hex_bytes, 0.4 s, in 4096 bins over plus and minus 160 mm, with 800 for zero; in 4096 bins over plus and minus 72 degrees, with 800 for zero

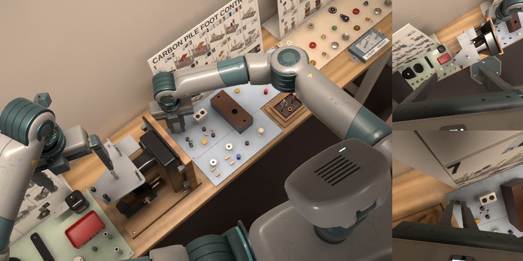R -169 1232 613, 0 100 0, 99 0 16, 24. L -339 861 321, 0 100 0, 94 0 33, 128. Base. Camera 1260, -8 90 44, 100 9 0

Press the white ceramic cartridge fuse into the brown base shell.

8097FF803800800800FFF800800800800800800000800800800
